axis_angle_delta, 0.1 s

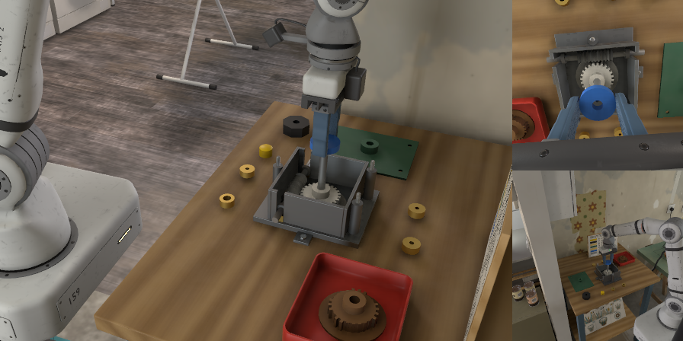R 509 164 988, 0 0 -100, 6 100 0, 43. Base. Camera 641 -534 1412, -27 78 -56, 95 33 0

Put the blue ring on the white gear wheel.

position: 0.0 -0.1 -1.3; rotation: 0.80 -0.60 0.05 0.2; gripper: 3.3
base: 0.0 0.0 0.0
